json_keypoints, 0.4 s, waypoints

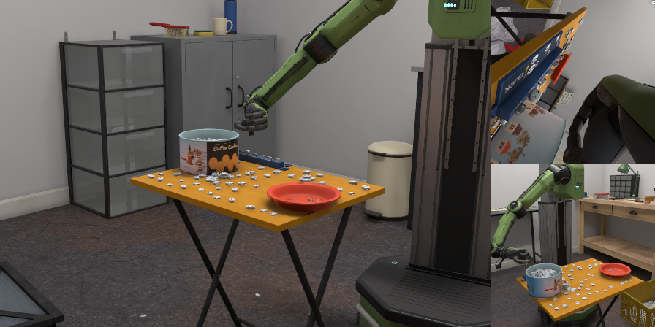R 265 -573 95, 97 -21 -10, 21 98 2, 0, tips 17 40 106, 19 52 108, 6 44 67, -10 41 59. Base. Camera 1846 373 444, -84 -49 -24, -51 86 1
{"arm": {"points": [147.9, -547.4, 107.4, 262.4, -582.5, 94.9, 266.6, -563.0, 95.4], "thumb": [17.2, 39.6, 106.1], "index": [19.2, 51.6, 107.9], "middle": [6.4, 43.7, 66.6], "ring": [-9.8, 41.4, 59.2]}, "base": [0.0, 0.0, 0.000]}

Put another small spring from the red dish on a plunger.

{"arm": {"points": [147.4, -549.8, 62.9, 262.2, -584.0, 50.8, 266.4, -564.5, 51.2], "thumb": [17.4, 42.3, 104.8], "index": [19.6, 49.4, 106.6], "middle": [6.3, 43.7, 67.4], "ring": [-9.8, 41.4, 59.1]}}
